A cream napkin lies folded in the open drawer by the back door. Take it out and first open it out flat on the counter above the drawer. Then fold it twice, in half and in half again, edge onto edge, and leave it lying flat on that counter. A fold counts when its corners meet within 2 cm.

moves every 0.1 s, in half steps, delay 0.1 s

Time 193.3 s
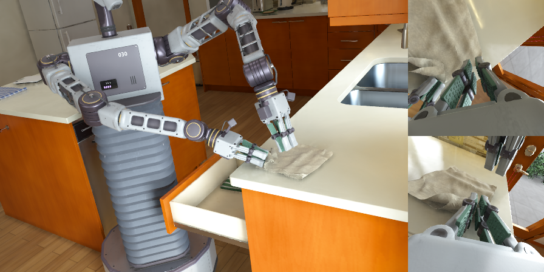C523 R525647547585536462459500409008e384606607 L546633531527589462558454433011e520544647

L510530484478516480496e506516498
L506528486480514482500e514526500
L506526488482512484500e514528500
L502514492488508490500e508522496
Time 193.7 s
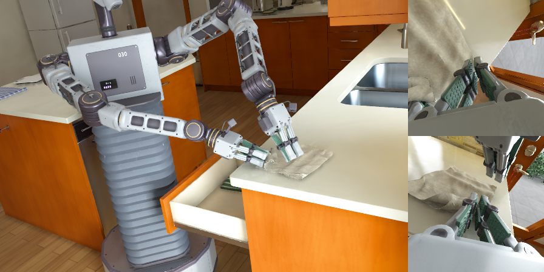C523 R525647547585536462459500409008e384605607 L548640527534577446542437435006e522547647

Le502512496
hold
hold
hold
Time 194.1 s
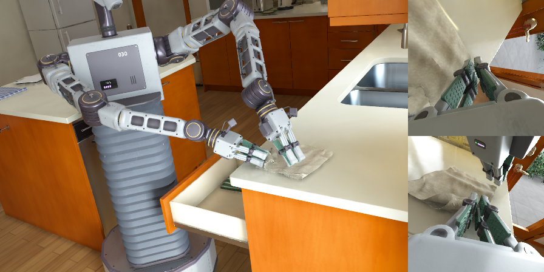C523 R525647547585536462459500409008e384605607 L549641527534575443539433436007e523548647

hold
hold
hold
L496498502
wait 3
L506512498e506526494
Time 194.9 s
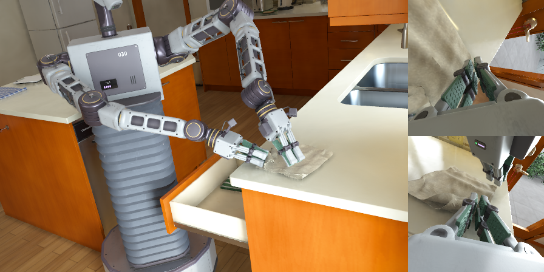C523 R525647547585536462459500409008e384605607 L548642527534575443539433436006e523548647

L512528498e512542492
L512534500e508538492
L506524500e500524488
L498518502
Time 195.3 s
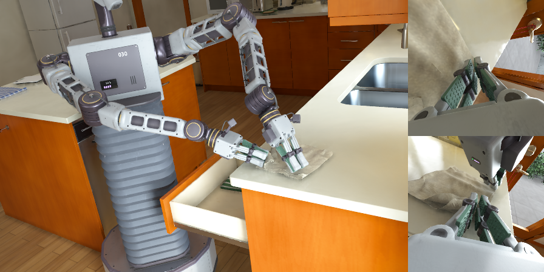C523 R525647547585536462459500409008e384605607 L551648526534575443539434436006e525554646

L498516500
L504510496
L510502492
L512502490
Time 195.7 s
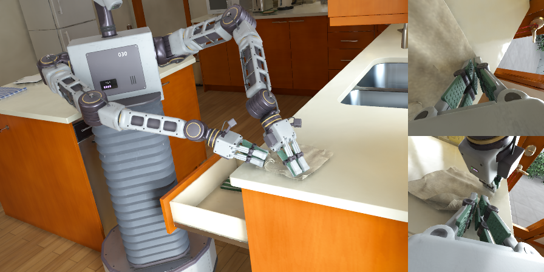C523 R525647547585536462459500409008e384605607 L552650525534574443539433436006e524556645

L514502488
L512504490e488514480
L512504490e486512478
L508502494e488508482
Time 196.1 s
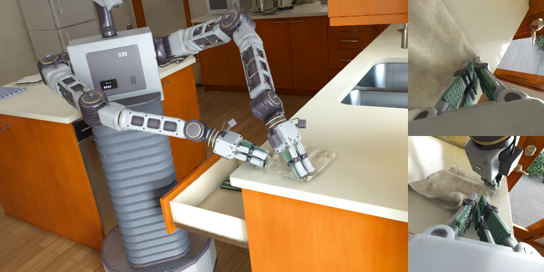C523 R525647547585536462459500409008e384606607 L555650522534574443539433436006e522557642

hold
hold
hold
hold
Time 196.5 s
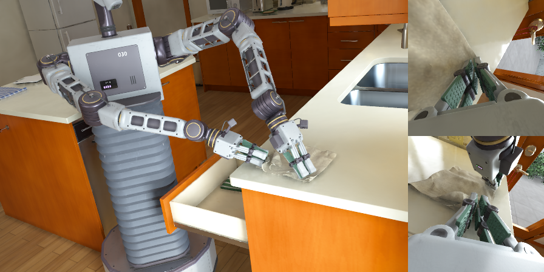C523 R525647547585536462459500409008e384605607 L555650522534574443539433437006e522557641

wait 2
R486508498 L502482502498500498500
R480506492502500502505 L506464498494500496500
R470492496 L514466486492500494500
R462476509500500504506 L520486480494500494500
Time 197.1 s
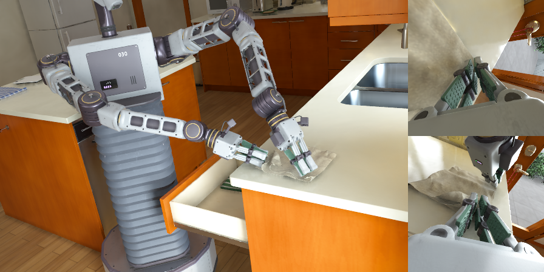C523 R524647546585536462459500409012e381606605 L557646521536572441538431438006e522555642

R450470517500500502500 L514502484496500496500e488520478
R438476521e427516463 L504508496e484510478
R432482521500500500506e423516467 L500508502498500500500e482506476
R424484523e422518471 L496508502e478504474
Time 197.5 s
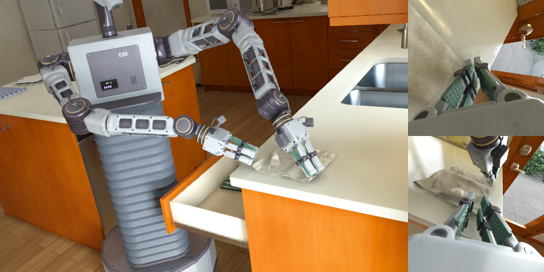C523 R513642548584538462459500409018e365610597 L560648517537570439536429440006e519556639

R414486525e410520475 L496514504e476506472
R404488525500500500507e404518479 L496512504e482508478
R394492524e396518486 L494508506e492512488
R388498524502500500508e390516492 L494490508502502498504e508510504
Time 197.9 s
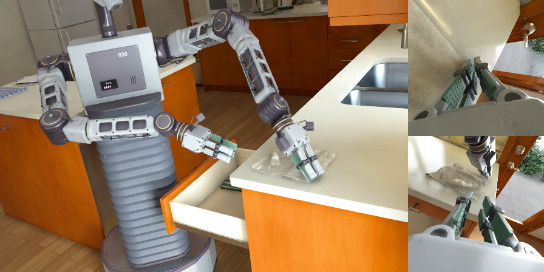C523 R494640553584538462459500409029e343615592 L560650517537570438536428440006e516555635

R390500524e392510498 L492462510506506498500e526506524
R398500522500498500504e402506504 L490444514512510498505e528498530
R414498519e418502505 L484444520518514498500
R440498513e446498505 L478458522522516496500
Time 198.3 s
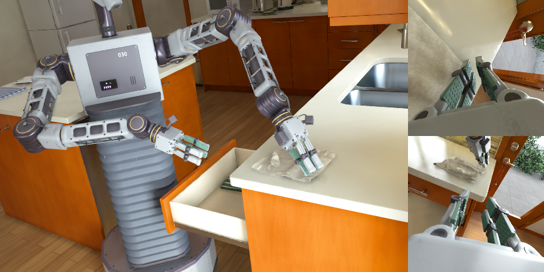C523 R472641557584538462459500409040e321618593 L559643519535573441532432434014e521552642

R470498506e476496502 L476474522526520496503
Re496498500 L476488522528522496506
L476494526528522496500
L476494528528522496503
